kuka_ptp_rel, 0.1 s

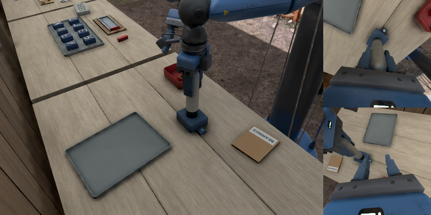R joints 22 -14 123 23 -70 148, 476 -285 191, 70 12 -71, 17 -99 0, 47. L joints -40 44 45 0 -89 137, 540 -165 143, 0 -1 -100, -99 -13 0, 38. Torso joints 818. Base. Camera 1015 162 591, -53 -52 -67, -65 76 -7

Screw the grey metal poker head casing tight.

R: PTP_REL {A1 0.03, A2 -0.05, A3 0.06, A4 0.03, A5 -0.01, A6 -0.03}
L: PTP_REL {A1 0.01, A2 -0.07, A3 0.16, A4 0.03, A5 -0.09, A6 -11.86}
L: GRIP(0.0)
